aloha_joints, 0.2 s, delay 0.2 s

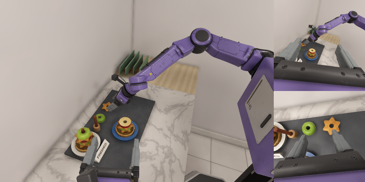R joints 104 12 53 72 61 52 60, 699 -70 102, 61 0 -80, 0 -100 0, 68. L joints 144 62 15 89 53 -84 96, 538 284 332, 21 -98 -7, -98 -21 6, 94. Torso joints 742. Camera 438 504 709, 18 -75 -64, -96 -27 5
[2.516, 1.074, 0.269, 1.551, 0.918, -1.471, 1.681, 1.00, 1.807, 0.208, 0.922, 1.252, 1.073, 0.908, 1.048, 0.72, 0.742]

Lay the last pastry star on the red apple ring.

[2.516, 1.075, 0.269, 1.551, 0.918, -1.473, 1.681, 1.00, 1.638, 0.080, 0.906, 0.864, 1.108, 0.962, 1.061, 0.72, 0.742]
